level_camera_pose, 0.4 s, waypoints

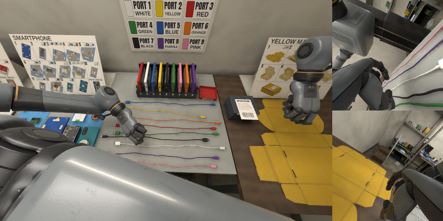R 464 404 236, 9 100 0, -11 1 -99, 13, tips 17 26 108, 26 67 109, 6 44 75, -13 40 67. L -101 513 197, 60 79 -9, -37 37 85, 13, tips 17 -26 108, 26 -67 109, 6 -44 75, -13 -40 67. Base. Head 18 58. Camera 569, 0 84 54, 100 0 0
R616601309509600500489501401013t500500500i500500500m500500500r500500500 L475628299560579491463537585013t500500500i500500500m500500500r500500500 B500500500 E500500

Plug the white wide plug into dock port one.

Rt500499500m500500499 L464625292528593477475530592013m500500501 B500500499
